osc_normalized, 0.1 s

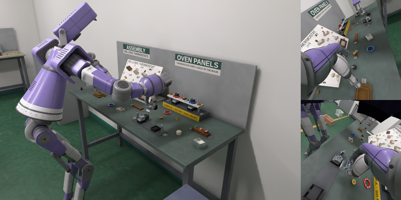R 446 -374 918, 0 0 -100, -4 100 0, 25, tips 15 26 124, 24 66 126, 6 67 125, -10 42 56. L 430 205 953, 0 0 -100, -50 86 0, 96, tips 15 12 123, 21 -106 124, 4 -106 125, -13 -107 122. Base. Camera -411 -1382 1493, 60 71 -37, 76 -65 0

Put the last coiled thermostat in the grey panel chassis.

[-0.055, -0.132, -0.003, 0.002, -0.003, -0.012, 0.78, 0.000, 0.000, 0.000, 0.000, 0.000, 0.000, 0.000, 0.000, 0.000, 0.000, 0.000, 0.000, 0.000, 0.000, 0.000, 0.000, 0.000, 0.000, -1.00, 0.000, 0.000, 0.000, 0.000, 0.000, 0.000, 0.000, 0.000, 0.000, 0.000, 0.000, 0.000, 0.000, 0.000, 0.000]
